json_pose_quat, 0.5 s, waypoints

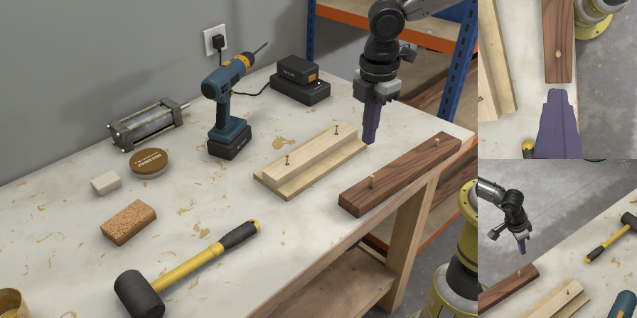R 297 -22 187, 0 1 -100, -57 82 1, 0. Camera 456 679 691, 12 -78 -62, -99 -10 -7
{"arm": {"position": [0.297, -0.022, 0.187], "rotation": [0.001, -0.299, 0.954, 0.004], "gripper": 0.000}}

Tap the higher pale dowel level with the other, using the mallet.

{"arm": {"position": [0.279, -0.034, 0.155], "rotation": [-0.001, -0.379, 0.925, 0.000]}}
